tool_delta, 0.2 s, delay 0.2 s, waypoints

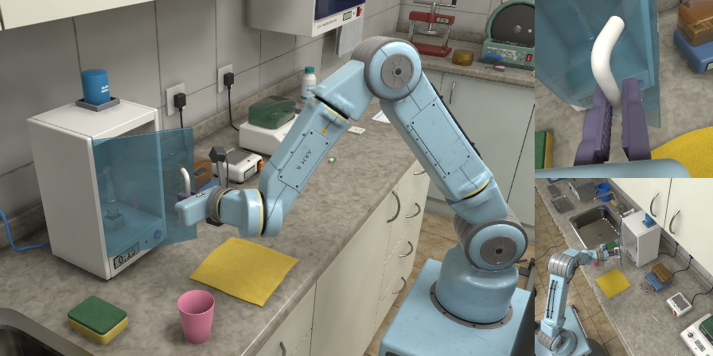R -139 528 912, -72 21 66, 68 0 74, 10. Base. Camera 724, 1 47 88, 100 -3 0

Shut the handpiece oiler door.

R513524561515500496496 B500500500
